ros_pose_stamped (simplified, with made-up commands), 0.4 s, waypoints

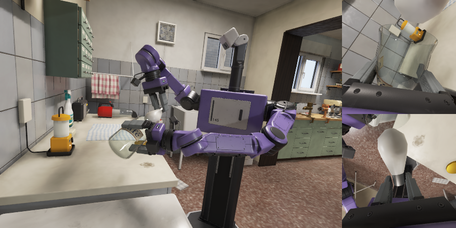R 456 -224 268, -21 26 -94, -12 -96 -24, 33. L 633 -234 186, 17 -98 -10, -40 2 -92, 89. Camera 1074 127 373, -88 -43 -17, -45 89 9
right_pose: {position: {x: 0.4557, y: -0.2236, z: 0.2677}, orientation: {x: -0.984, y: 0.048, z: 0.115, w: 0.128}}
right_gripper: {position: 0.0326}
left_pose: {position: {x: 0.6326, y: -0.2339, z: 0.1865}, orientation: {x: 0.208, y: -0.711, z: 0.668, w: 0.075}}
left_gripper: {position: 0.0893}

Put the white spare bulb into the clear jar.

right_pose: {position: {x: 0.5050, y: -0.2245, z: 0.2447}, orientation: {x: -0.984, y: 0.048, z: 0.113, w: 0.128}}
right_gripper: {position: 0.0281}
left_pose: {position: {x: 0.6325, y: -0.2337, z: 0.1870}, orientation: {x: 0.207, y: -0.711, z: 0.668, w: 0.075}}
left_gripper: {position: 0.0750}
